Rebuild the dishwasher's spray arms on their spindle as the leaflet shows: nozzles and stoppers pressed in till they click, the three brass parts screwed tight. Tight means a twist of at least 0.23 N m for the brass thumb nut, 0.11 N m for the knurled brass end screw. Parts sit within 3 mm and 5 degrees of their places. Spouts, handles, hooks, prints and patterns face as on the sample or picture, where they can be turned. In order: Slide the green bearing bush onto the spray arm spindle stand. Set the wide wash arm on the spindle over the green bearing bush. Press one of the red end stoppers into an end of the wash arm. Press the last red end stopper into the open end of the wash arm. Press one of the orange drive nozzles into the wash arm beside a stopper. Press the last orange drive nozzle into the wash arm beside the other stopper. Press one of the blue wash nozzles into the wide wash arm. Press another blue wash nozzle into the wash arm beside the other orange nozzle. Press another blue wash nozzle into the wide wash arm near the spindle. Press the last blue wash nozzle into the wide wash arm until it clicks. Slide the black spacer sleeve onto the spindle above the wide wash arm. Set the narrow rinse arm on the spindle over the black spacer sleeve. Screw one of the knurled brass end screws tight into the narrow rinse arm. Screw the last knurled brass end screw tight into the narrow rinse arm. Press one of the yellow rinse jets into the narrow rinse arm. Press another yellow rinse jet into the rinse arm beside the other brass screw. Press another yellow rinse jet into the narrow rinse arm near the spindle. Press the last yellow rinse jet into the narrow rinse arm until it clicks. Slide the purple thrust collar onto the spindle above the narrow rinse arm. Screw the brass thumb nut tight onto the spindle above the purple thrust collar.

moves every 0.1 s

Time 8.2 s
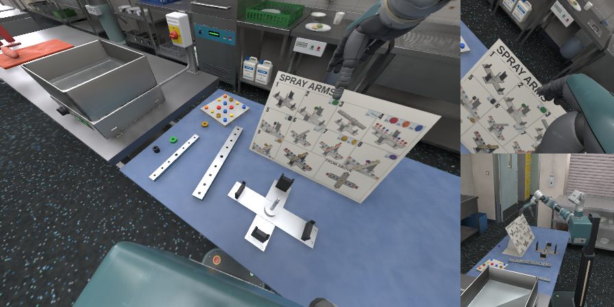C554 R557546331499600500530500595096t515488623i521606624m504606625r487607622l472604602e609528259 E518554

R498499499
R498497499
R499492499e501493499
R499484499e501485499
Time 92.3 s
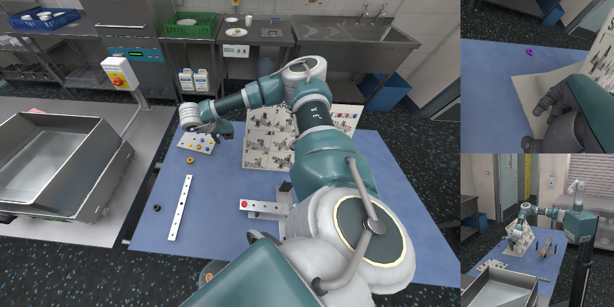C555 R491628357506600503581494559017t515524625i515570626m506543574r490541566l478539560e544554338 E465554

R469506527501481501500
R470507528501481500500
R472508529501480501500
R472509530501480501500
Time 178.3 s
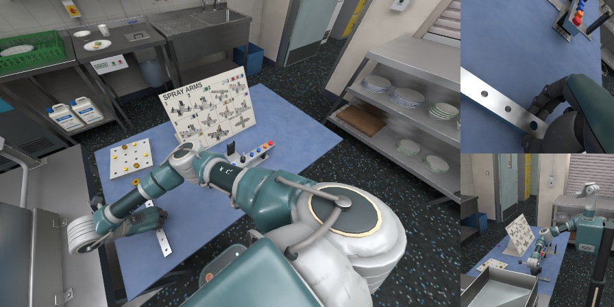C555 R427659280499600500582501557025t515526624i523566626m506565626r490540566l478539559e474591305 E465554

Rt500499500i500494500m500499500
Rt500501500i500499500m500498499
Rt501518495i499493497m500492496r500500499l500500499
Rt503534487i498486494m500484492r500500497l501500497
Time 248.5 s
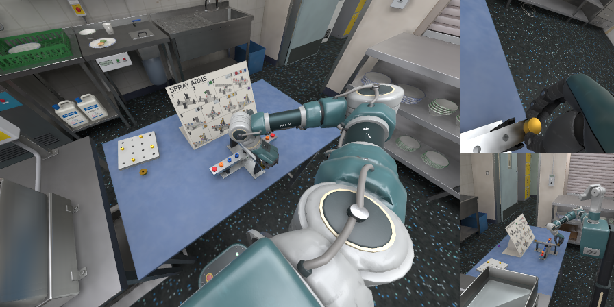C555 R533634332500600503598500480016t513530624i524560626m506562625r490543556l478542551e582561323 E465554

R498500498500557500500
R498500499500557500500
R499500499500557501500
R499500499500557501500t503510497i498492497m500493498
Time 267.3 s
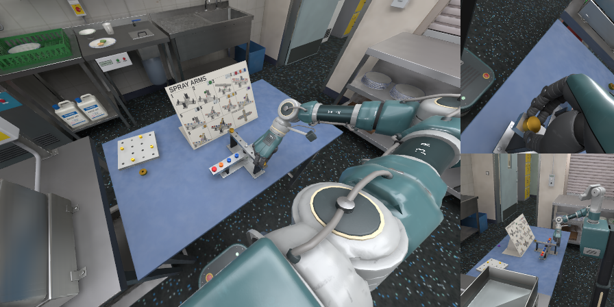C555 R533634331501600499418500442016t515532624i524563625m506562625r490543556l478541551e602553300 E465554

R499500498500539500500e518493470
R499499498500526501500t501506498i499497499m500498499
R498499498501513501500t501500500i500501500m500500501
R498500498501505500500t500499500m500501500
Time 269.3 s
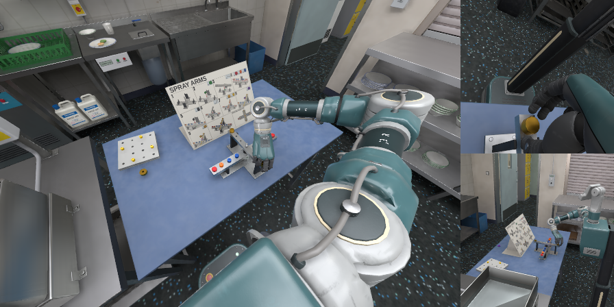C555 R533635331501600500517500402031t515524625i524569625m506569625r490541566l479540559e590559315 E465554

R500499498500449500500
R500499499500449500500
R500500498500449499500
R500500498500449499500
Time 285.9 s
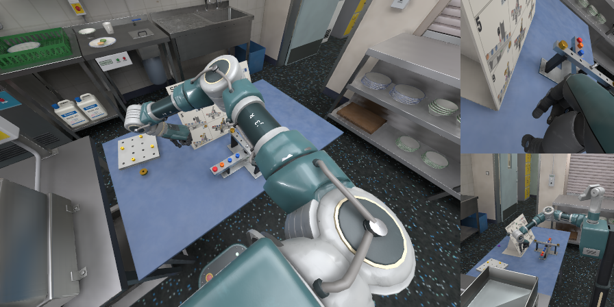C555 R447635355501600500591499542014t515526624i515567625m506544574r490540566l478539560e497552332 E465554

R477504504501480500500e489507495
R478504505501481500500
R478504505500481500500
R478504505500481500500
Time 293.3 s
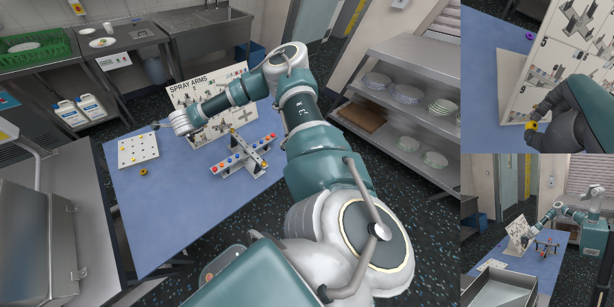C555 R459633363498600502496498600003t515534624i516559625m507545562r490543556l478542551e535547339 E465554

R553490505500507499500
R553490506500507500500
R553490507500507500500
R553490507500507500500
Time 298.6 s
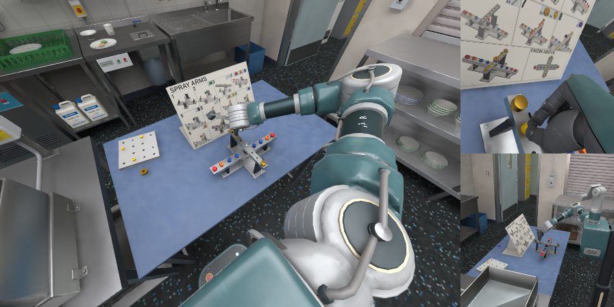C555 R506633372498600504518497598000t514539624i517549625m507543571r490540563l479539556e577552328 E465554

Rm500500497l500501498
hold
R503516497m500501498r500501499
R501509497
R500502497498500498500
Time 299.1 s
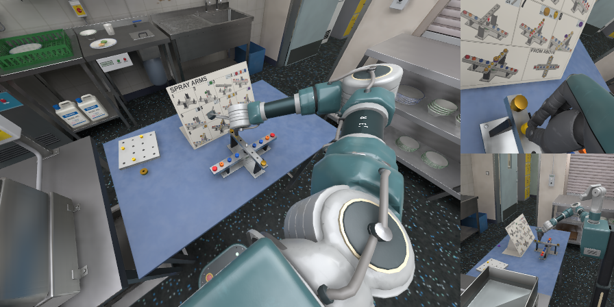C555 R506633372498600504518497598000t514538624i517549625m507544567r490540561l479540554e577552328 E465554

R499499497
R499496497t501507498i500497499m500499501l500500501
R499492497t501508498m500499503r499500501e499493500
R497488497l500500502e499494500
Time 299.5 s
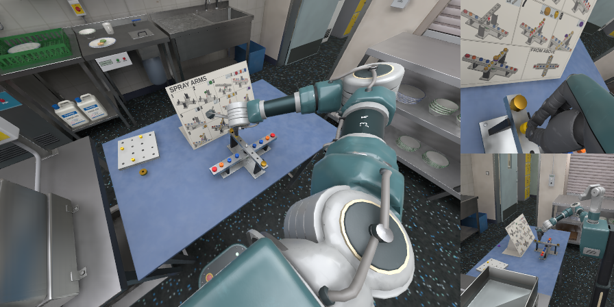C555 R506631370499600502518498598000t514538625i517549625m507544568r490541561l479540555e577551326 E465554

R487488495500498500500t501503499i500502500m500500503r500500502
R476493493500496500500t501494500i499511501m500500503r500500502l500500502
R461497492500493500500t501488500i498519502m500500504r500500502
R451502490500491500500i498518501r500500502l500500502
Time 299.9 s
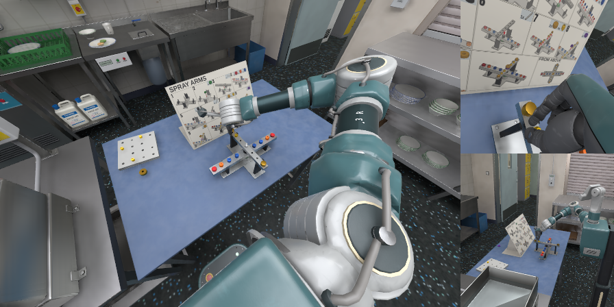C555 R496628369499600502512498599002t515534625i516558626m507543572r490541563l478540557e570549330 E465554

R445505488500490500500i499509499r500500502
R444507487500490500500r500500502e454499517
R445508487500490500500i500500499e453500514
R445507489501490500500l501499501e454502511
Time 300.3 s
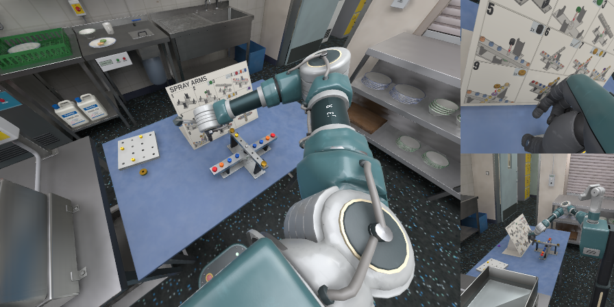C555 R477631364499600501499499600013t515527625i515567625m507543574r490541565l478540558e551549337 E465554

R445508489501490500500e452505508
R444508489500490501500
R444509489500490501500
R445508489500490500500
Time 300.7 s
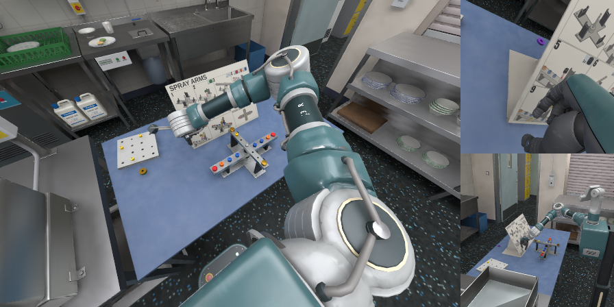C555 R451634359499600501483499599014t515527625i515567625m507543574r490541566l479539559e532550339 E465554

R445510489500490500500
R444509490500490501500
R445510490500490501500
R445509490501490500500
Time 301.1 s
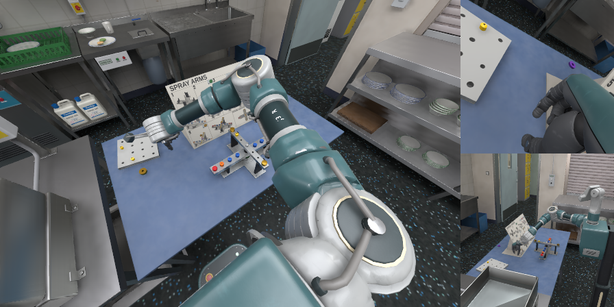C555 R428638355499600500469499595014t515527625i515567625m507543574r490541566l479539559e513554337 E465554

R445509490501490500500
R444509490500490501500
R445509490500490501500
R445509490501490501500
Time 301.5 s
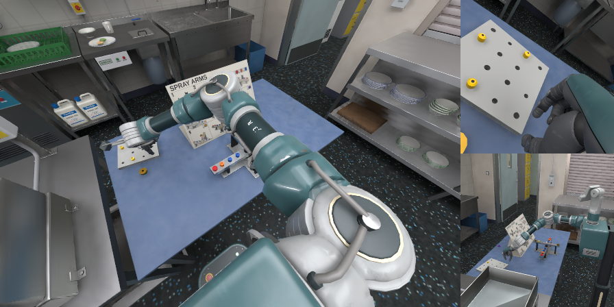C555 R405642352499600500456500590014t515527625i515567625m507543574r490541566l479539559e494560330 E465554

R447508491501490501500
R451508491501491501500
R461506493501493500500e467523468
R474504494500495500500e477522475
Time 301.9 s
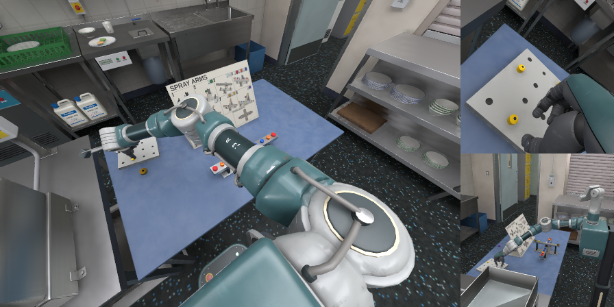C555 R385646348499600500444499583014t515527625i515567625m507543574r490541566l479539559e478569318 E465554

R489503497
R498502499
R501499501
hold
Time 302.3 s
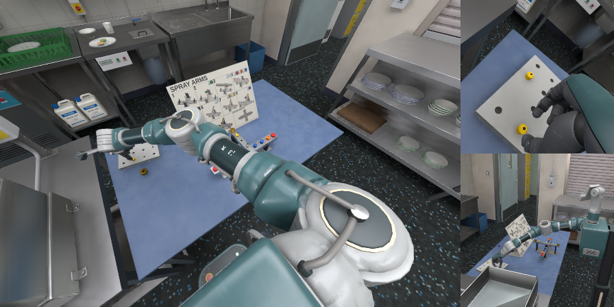C555 R381648348499600500443500582014t515527625i515567625m507543574r490541566l479539559e475572315 E465554

R501501499
R501507499501500500500
R500513500e498517491
R500516499e498522488
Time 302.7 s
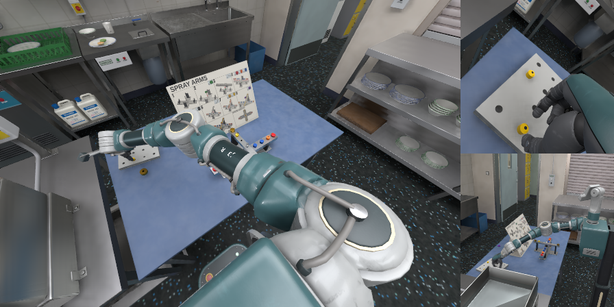C555 R381650348499600500443499582014t515527625i515567625m507543574r490541566l479539559e475575313 E465554

R501516499t500504500i500498500e498519488
R501510499t500506500i500496500e498510491
R501505499t500506500i500495500
Rt499506500i500495500
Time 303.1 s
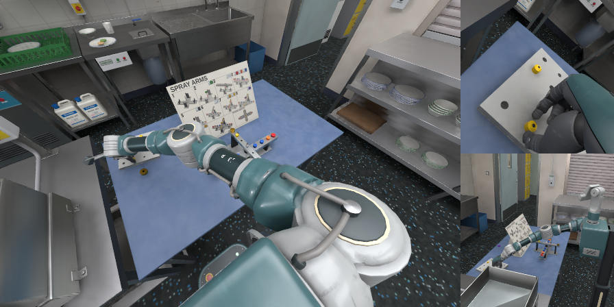C555 R381655348498600500443499582008t516531625i515565625m507543574r490541566l479539559e474580311 E465554

Rt499505500i500495500
Rt500506499i501495500
Rt500503499i500498499
Rt501507498i501494498m500500499r500500499l500500499
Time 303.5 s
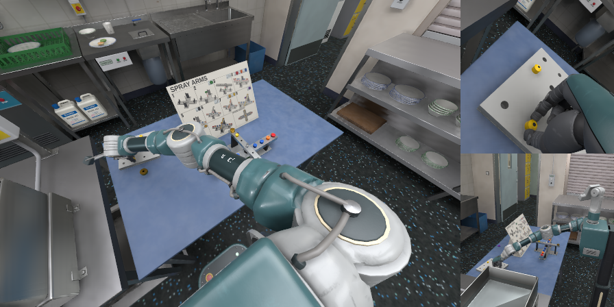C555 R381655348498600500443499582003t515534625i516561626m507543574r490541566l479539559e474580311 E465554

R501500498t501511496i502490496m500500497r500500497l500500497
Rt501513496i502489497l501500497
Rm500500497r500500497
Rm500500497r500500497l501501498
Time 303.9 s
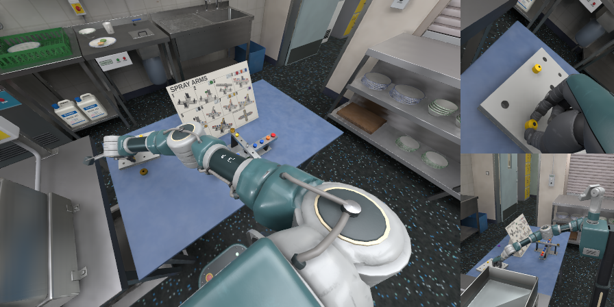C555 R381655348498600500443499582002t515535624i516560625m507544571r490540563l479539557e474581311 E465554

Ri501489496m500500497l500500498
Rm500500497r500500497l500500498
R501500499m500500497l500500498
Rm500500497r500501497l500501498
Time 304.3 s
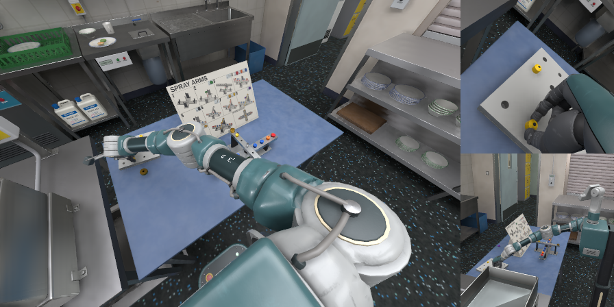C555 R381655348498600500443499582002t515535624i516560625m507544568r490540560l479539554e474581311 E465554

hold
R501500499t502512496m500500497r500501498l500501498
hold
R501498499
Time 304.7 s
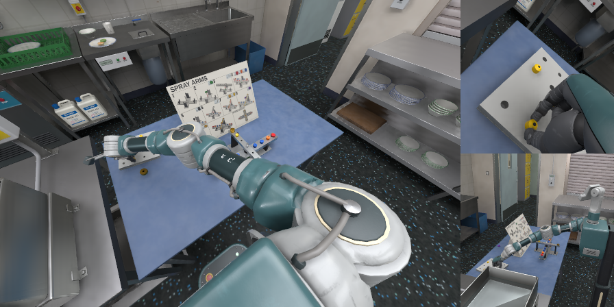C555 R381655348498600500443499582002t515535624i516560625m507544564r490541557l478541551e474581311 E465554

R501495499m500501499r499501499l500501499
R501490499
R501484499
R507482498500502501500
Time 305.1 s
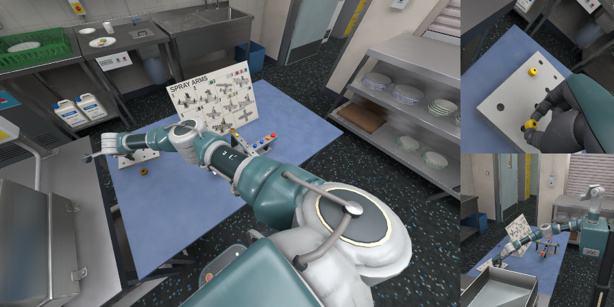C555 R382651349498600501443499582002t515535624i516560625m507545563r490542556l478542551e476579313 E465554

R519484497500505501500
R534488496500509500500
R545489496500513500500
R552491495500515500500
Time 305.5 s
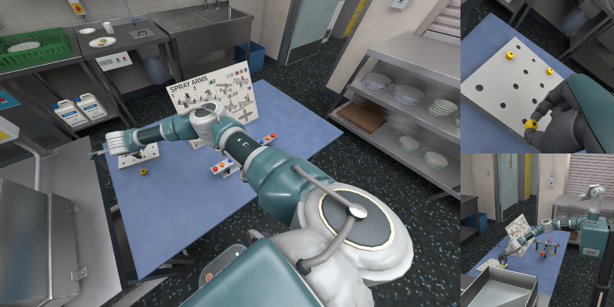C555 R396646347497600501456498590002t515535624i516560625m507545563r490542556l478542551e487574324 E465554

R555491495500515499500e541497523
R556492494499515499500e539499519
R556493494499516499500
R555493494500516499500
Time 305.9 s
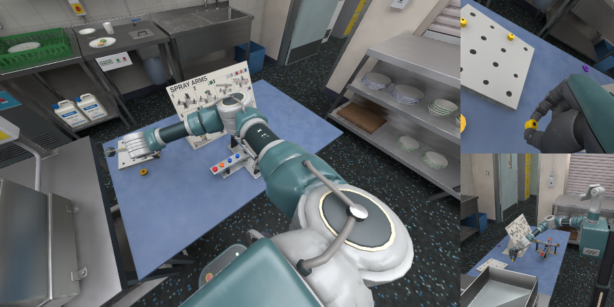C555 R419643346498600502477498597002t515535624i516560625m507545563r490542556l478542551e504573333 E465554

R555493494500516499500
R555493495499516499500
R555493495499515499500
R555493495500515499500
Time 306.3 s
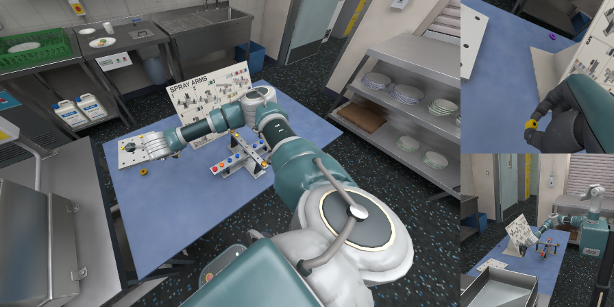C555 R439640345498600502496498600002t515535624i516560625m507545563r490542556l478542551e520571337 E465554

R555492494500516499500
R555492494499516499500
R555492494499516499500
R555492495500516499500
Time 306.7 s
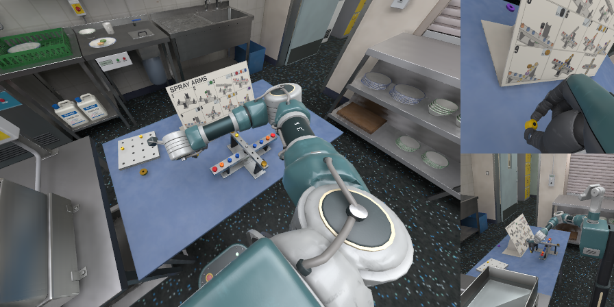C555 R465636343499600502521498598002t515535624i516560625m507545563r490542556l478542551e536570338 E465554

R555491495500516499500
R555491495500516499500
R555491494499516500500
R555491494499515500500
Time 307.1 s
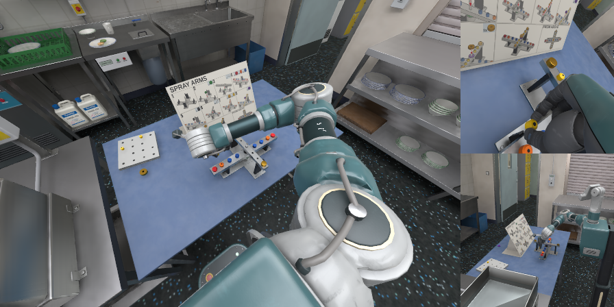C555 R488632342499600502542498591002t515535624i516560625m507545563r490542556l478542551e554568335 E465554

R555490495500515499500
R554490495500515499500
R553490494500516499500
R553490494500516499500
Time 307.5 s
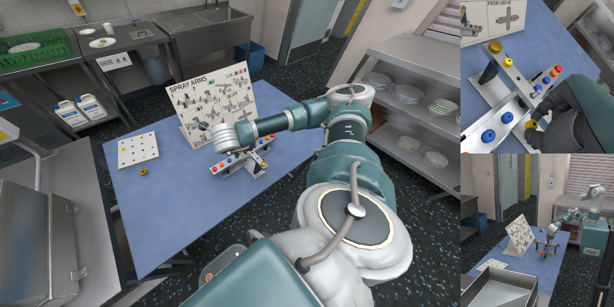C555 R508629341500600503559498581002t515535624i516560625m507545563r490542556l478542551e572564328 E465554

R551491495500515499500
R543492496500512500500
R532494497500509500500
R519496497500505499500
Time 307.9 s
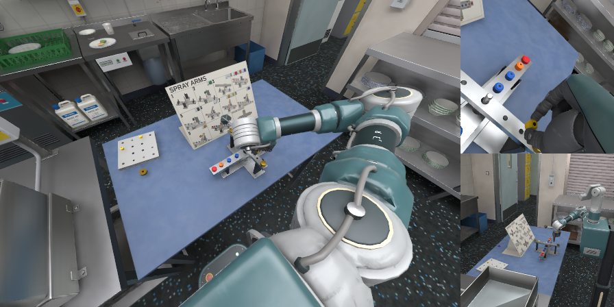C555 R527625340500600503573498568002t515535624i516560625m507545563r490542556l478542551e587560318 E465554

R507499498500502499500
hold
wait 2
R500499498
hold
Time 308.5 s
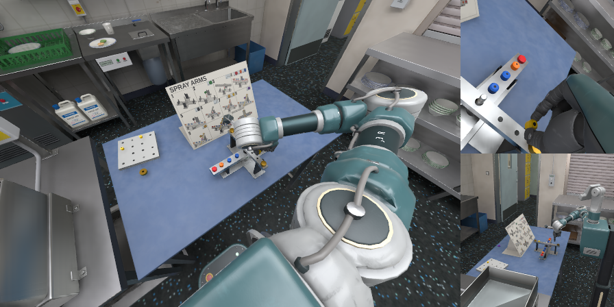C555 R528625339501600503574498568002t515535624i516560625m507545563r490542556l478542551e588559317 E465554

hold
R499499498
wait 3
R499505498501500500500
R498511497502500499500
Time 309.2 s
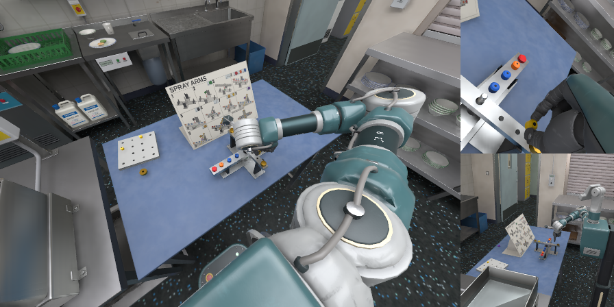C555 R527627339501600503574497568002t515535624i516560625m507545563r490542556l478542551e588560318 E465554

R499515498
R499514498
R500511499
R500509498
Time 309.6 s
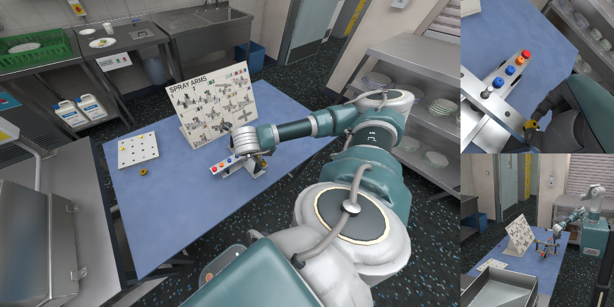C555 R527632339502600504574496568002t515535624i516560625m507545563r490542556l478542551e586562319 E465554

R499507498
R499506498
hold
R500501499
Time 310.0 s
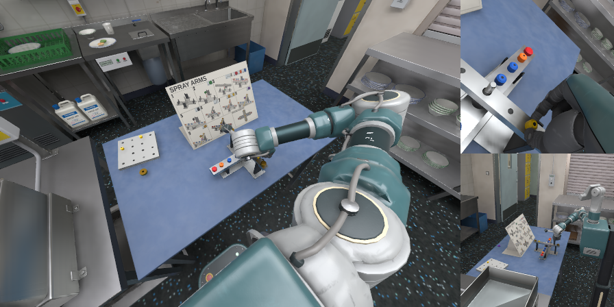C555 R527634339502600504574496568002t515535624i516560625m507545563r490542556l478542551e586563319 E465554

hold
hold
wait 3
R499500499
hold
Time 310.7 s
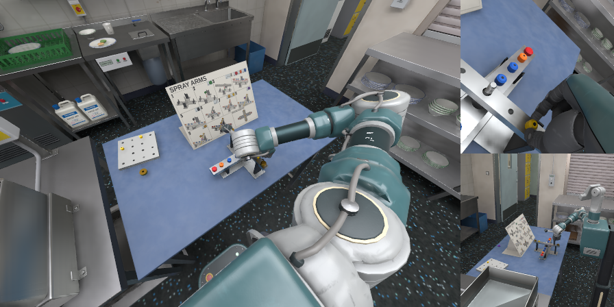C555 R527635339502600504574496568002t515535624i516560625m507545563r490542556l478542551e585563319 E465554

hold
R499499499
hold
Rt501506498i501494498
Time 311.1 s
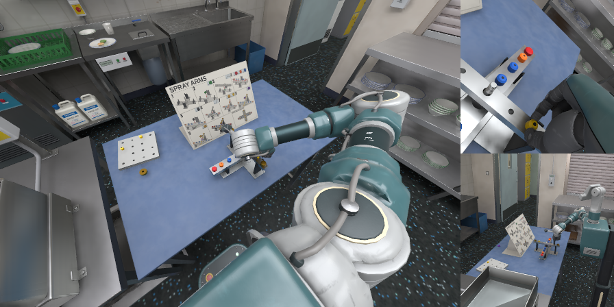C555 R527634339502600504574496568003t515535624i516560625m507545563r490542556l478542551e585563319 E465554

Rt501500500i500499500
Rt500499500i500501500
Rt500499500i500502500
Rt500498500i500502500
Rt501497500i500503500
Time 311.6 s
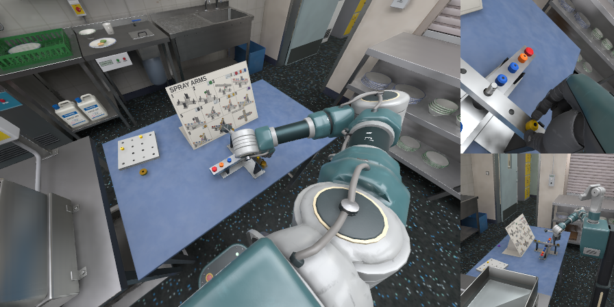C555 R527634339502600504574496568006t515533624i515563625m507545563r490542556l478542551e585563319 E465554

hold
Rt500496500i500501500m500499505r500500503l500498504
Rm499499506r500499504l500499503
Rm499499508r500498507l501498506
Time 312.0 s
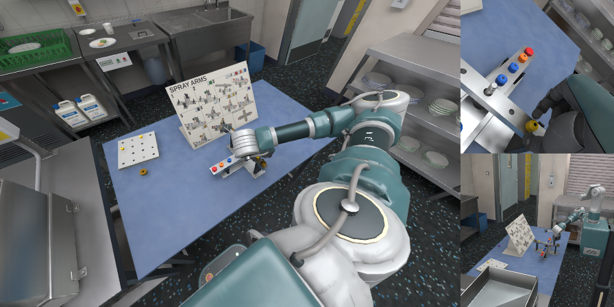C555 R527634339502600504574496568011t515529625i515565625m506544568r490541560l478540554e585563319 E465554

R500497499l501500503
R500493499499500501500m500500505r500499505l500500503
R500491499m500500502r500500502l500500502
R500492499499500501500m500500502r500500502
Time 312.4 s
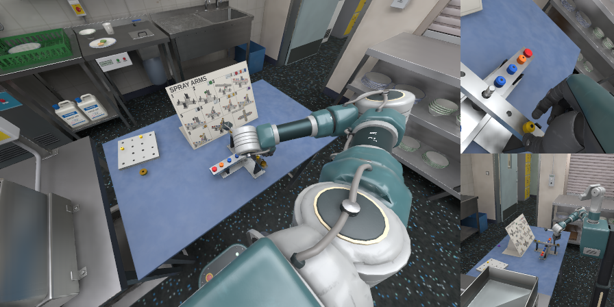C555 R527632339501600503573497568011t515528624i516565625m506543573r490540565l478540558e586562319 E465554

R500494499t500506500i500495500l501499502
R500496499
Ri500495500
Rt500505500i500494500
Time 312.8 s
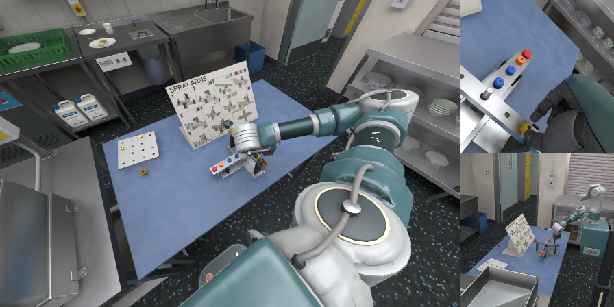C555 R527631339500600502574498568003t515534625i516560626m506543574r490540566l479539559e587561318 E465554

Rt500505500i501495500
Rt500505500i501494500
R500502499t500505500i501494500
R500507499t500505500
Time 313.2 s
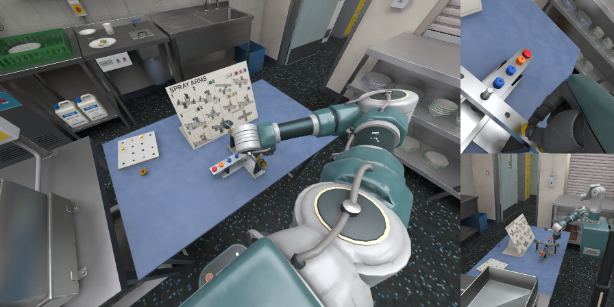C555 R527632339500600503574498568000t515540625i517553626m506543574r490540566l479539559e587561318 E465554

R500511498t500504499i500495499
R500513498t500508497i501491497m500500498r500501498l500500499
R501514498499500500500t501512495i502486495m500500497r500500497l501500497
Rt502513496m500500497
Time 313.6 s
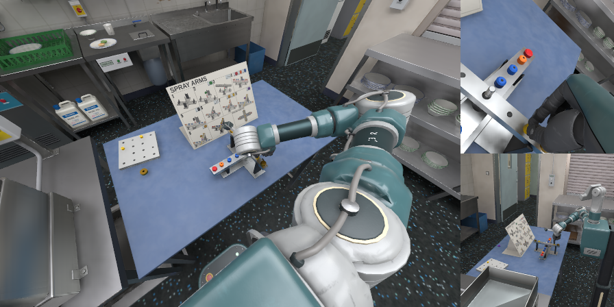C555 R527633341500600504574498568000t514541624i516552626m506543571r490540564l479539557e587562320 E465554

Rt502512496m500500497r500500497l501501497
Rm500500497r500500497
Rm500500497l500500498
R501510498m500500497r500500497l500500498
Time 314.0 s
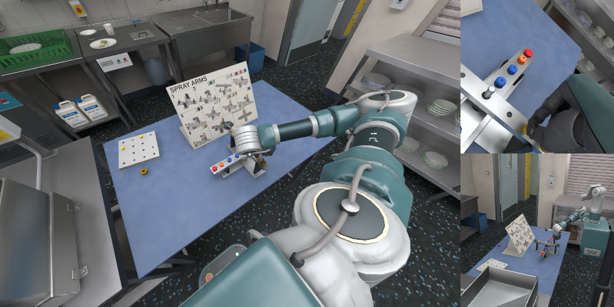C555 R527633341500600503574498568000t514541624i517551626m506543568r490540561l479540555e587562319 E465554

R500504498
R500501498m500500497r500501497l500501498
R499499498
R499495498m500501497r500501498l500501498
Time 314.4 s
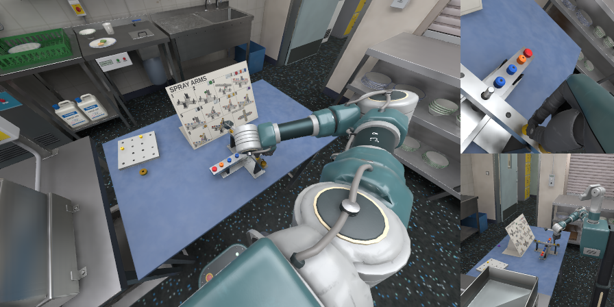C555 R527632340500600502574498568000t514541624i517551625m506543565r490541558l478540552e587561318 E465554

R499490497r500501498
R495488498l500501499
R487491499500498500500m500501499r500501499
R476496501500496500500r500502499
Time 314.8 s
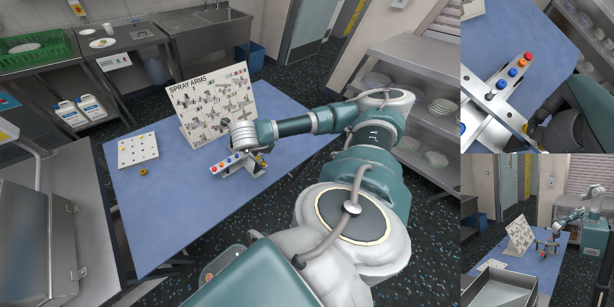C555 R524628340500600502572499569000t514541624i517551625m506545563r490542556l478542551e586561319 E465554

R466501503500494500500e473504520
R458503504500492500500
R454503504500492500500
R455502503500492500500t502509497i502492497m500500499r499501499l500501499
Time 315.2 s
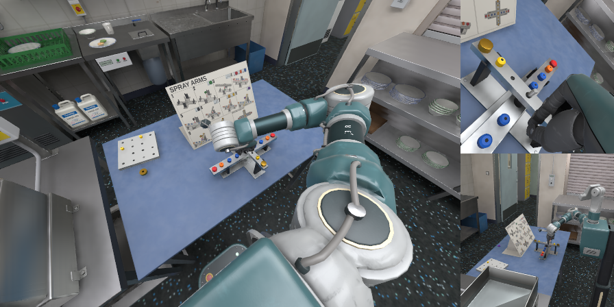C555 R507630341500600502565499576000t514541624i517551625m506545562r490543556l478542551e572564328 E465554

R459501502501493500500t501504499i501496499m500500501r499500501l501500500
R466500502501494500500m500499503r500499503l501499502
R475500501500495500500i501496498m500499504r500498504l501498503
R485500500t501504498m500499504
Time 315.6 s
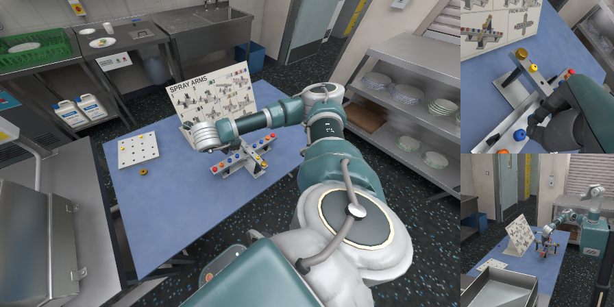C555 R494630343500600502558498581000t514541624i517552626m506544565r490542559l479540553e559567334 E465554

Ri501496499r500499502l500500502
Ri500496499
Rm500500501
Rt500503499l501500500
